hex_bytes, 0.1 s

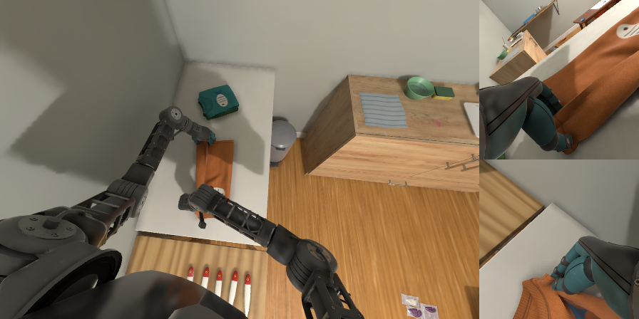R -191 802 86, 15 99 -2, -98 15 11, 0, tips 14 39 125, 22 51 126, 4 51 125, -13 47 121. L -173 819 401, 2 100 0, -99 2 10, 42, tips 15 -14 124, 21 -71 125, 4 -72 125, -12 -71 122. Base. Camera 834, 0 93 36, 100 0 0

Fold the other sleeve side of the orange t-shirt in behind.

800800800800800800FFF8008008008008008008008008008008008008007F3800800800800A497FF7F480080080D80080080F800800814800800800800
